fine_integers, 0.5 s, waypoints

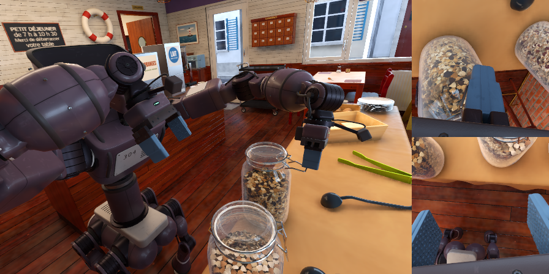R 605 -145 346, 48 12 -87, 23 -97 0, 94. L 846 101 220, -2 -33 -94, 1 -94 33, 0. Camera 915 -432 537, -55 73 -41, 82 57 -10
60452,-14550,34596,-29592,-3454,-7848,9400,84640,10133,22038,28034,117,-250,0

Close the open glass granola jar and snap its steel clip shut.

60450,-14579,34594,-29591,-3450,-7847,9400,83861,9837,18261,29065,-276,-3868,42
